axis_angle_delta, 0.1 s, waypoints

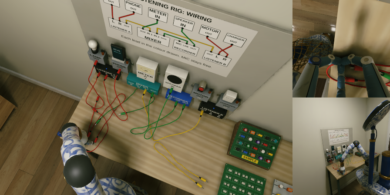R 322 300 -1, 1 0 -100, 94 -34 0, 0, tips 0 -7 133, 6 4 132, -8 4 133. Base. Camera 199 -93 1282, 35 13 -93, 38 -92 1

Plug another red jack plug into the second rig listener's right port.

position: 0.0 0.0 -0.2; rotation: -0.65 0.73 -0.19 0.1; gripper: 1.2; thumb: 0.0 1.6 -1.4; index: -2.1 -1.2 -2.0; middle: 2.2 -1.2 -2.0
base: 0.0 0.0 0.0
